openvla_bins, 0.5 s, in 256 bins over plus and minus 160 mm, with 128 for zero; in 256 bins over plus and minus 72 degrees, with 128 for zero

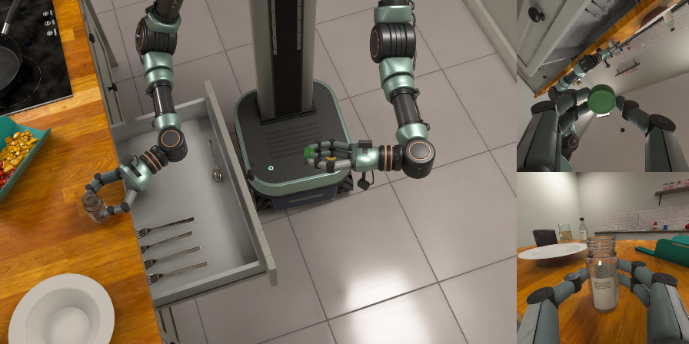R -388 78 1446, -73 63 -27, -68 -64 36, 40, tips 0 -28 145, 12 28 147, -12 28 146. L 126 -35 1373, -99 -2 16, -15 46 -87, 32, tips 0 25 145, 12 -25 146, -12 -24 146. Camera 2265, -6 -46 -89

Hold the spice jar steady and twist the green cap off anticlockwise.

128 128 128 128 128 128 105 128 112 131 128 142 130 128 142 130 128 127 128 128 128 128 36 128 128 128 128 128 128 128 128 128
